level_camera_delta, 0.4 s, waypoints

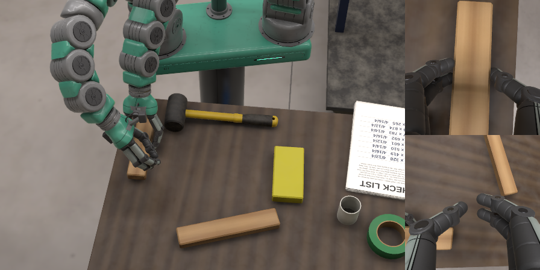R -174 1357 895, 59 78 -21, 0 -26 -97, 12, tips 0 -15 146, 12 14 146, -12 14 146. L -222 1475 1022, -5 87 -50, -100 0 9, 44, tips 0 30 145, 12 -31 147, -12 -31 146. Camera 1499, -3 82 58, 100 4 0

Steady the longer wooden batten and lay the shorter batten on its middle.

R500500500500500500499t500501499i500500500m500500500 L509439495500507500485t500478493i500519496m500518496
